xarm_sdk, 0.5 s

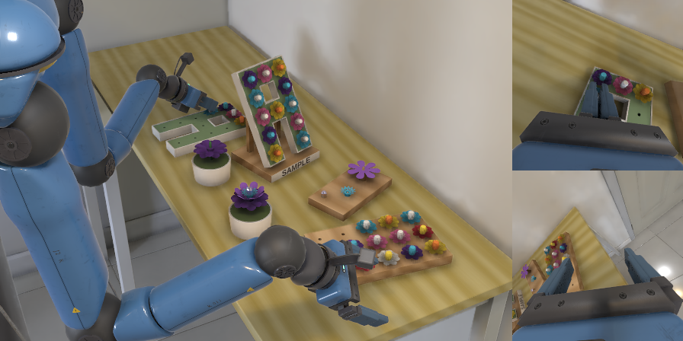R 568 -230 129, 74 18 -65, -11 -92 -38, 94. L 393 621 52, 67 43 -60, 54 -84 0, 8. Base. Camera 252 -1011 922, 13 82 -55, 98 -17 -2
right.set_servo_cartesian([567.9, -229.6, 129.1, -149.8, -41.0, -27.9])
right.set_gripper_position(850)
left.set_servo_cartesian([393.3, 621.4, 52.4, 179.8, -52.8, 32.5])
left.set_gripper_position(74)
base.move(0.0, 0.0, 0.0)

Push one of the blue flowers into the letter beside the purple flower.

right.set_servo_cartesian([568.0, -229.3, 129.1, -149.8, -41.0, -27.9])
left.set_servo_cartesian([393.2, 622.0, 52.2, 180.0, -52.6, 32.4])
left.set_gripper_position(227)
base.move(0.2, 0.0, 0.0)
